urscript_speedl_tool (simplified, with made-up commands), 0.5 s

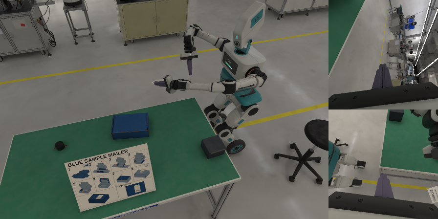R 195 993 1345, 11 90 -41, -97 0 -26, 0. L -74 1010 1248, -73 37 57, -30 -93 22, 0. Base. Camera 1182, -1 72 69, 100 1 0

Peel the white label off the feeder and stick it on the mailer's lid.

right: speedl(in_tool([0.000, 0.000, 0.000, 0.00, 0.00, 0.00]), a=5)
right: rq_move(254)
left: speedl(in_tool([0.000, 0.000, 0.000, 0.00, 0.00, 0.00]), a=5)
left: rq_move(255)
set_base([-0.039, 0.006, -0.649])
